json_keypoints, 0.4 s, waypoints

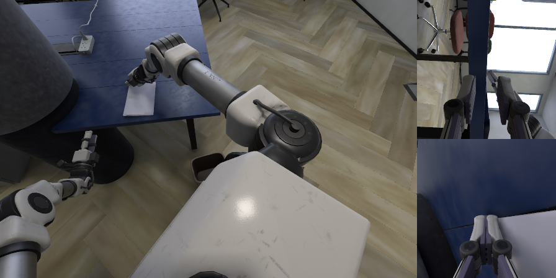R 839 -350 766, 77 19 -61, -59 -14 -79, 0. L 735 -38 750, 70 -72 -2, 2 -1 100, 24. Camera 95 -53 1414, 29 -38 -88, -80 -60 0
{"right": {"points": [747.0, -372.9, 839.7, 845.4, -349.1, 774.4, 833.5, -351.8, 758.6]}, "left": {"points": [651.5, 48.0, 752.7, 735.4, -38.4, 772.4, 734.6, -38.0, 728.6]}}

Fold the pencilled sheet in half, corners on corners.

{"right": {"points": [738.9, -429.8, 837.4, 838.5, -414.2, 771.5, 826.3, -416.1, 755.7]}, "left": {"points": [652.0, 47.5, 752.2, 735.8, -38.8, 771.8, 735.1, -38.4, 728.1]}}
